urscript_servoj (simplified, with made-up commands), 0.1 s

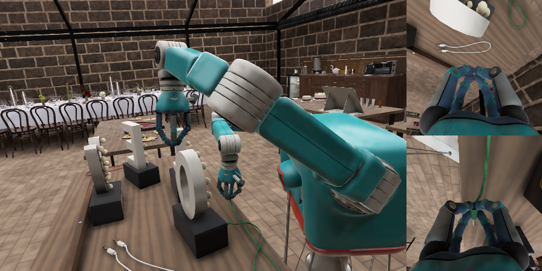R joints 88 41 -75 125 88 -93 120, 333 -107 58, 5 -12 -99, 95 -29 8, 12, tips 0 -11 122, 11 0 121, 0 15 123, -15 0 122. L joints 129 48 -85 77 -59 106 -109, 462 145 360, 6 10 -99, -97 -24 -8, 6, tips 0 9 123, 9 0 123, 0 -10 123, -10 0 123. Torso joints 348. Base. Camera 305 766 546, 12 -96 -27, -99 -10 -8
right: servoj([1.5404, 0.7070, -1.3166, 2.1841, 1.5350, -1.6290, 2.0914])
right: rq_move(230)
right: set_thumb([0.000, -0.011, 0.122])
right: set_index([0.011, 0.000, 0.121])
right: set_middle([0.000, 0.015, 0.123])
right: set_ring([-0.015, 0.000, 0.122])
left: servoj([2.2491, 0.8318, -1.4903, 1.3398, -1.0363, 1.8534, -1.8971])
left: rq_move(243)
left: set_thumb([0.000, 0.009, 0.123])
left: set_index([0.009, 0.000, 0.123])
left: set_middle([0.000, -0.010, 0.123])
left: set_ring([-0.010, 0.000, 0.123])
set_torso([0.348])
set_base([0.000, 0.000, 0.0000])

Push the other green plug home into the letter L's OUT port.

right: servoj([1.5299, 0.8509, -1.2860, 2.2650, 1.5477, -1.6227, 1.8336])
right: rq_move(255)
right: set_thumb([0.000, -0.002, 0.117])
right: set_index([-0.002, 0.000, 0.114])
right: set_middle([0.000, -0.002, 0.114])
right: set_ring([0.002, 0.000, 0.114])
left: servoj([2.2701, 0.7540, -1.4964, 1.3029, -1.0378, 1.7810, -1.8939])
left: rq_move(255)
left: set_thumb([0.000, 0.005, 0.123])
left: set_index([0.004, 0.000, 0.123])
left: set_middle([0.000, -0.005, 0.123])
left: set_ring([-0.005, 0.000, 0.123])
set_base([0.000, 0.000, -0.0002])
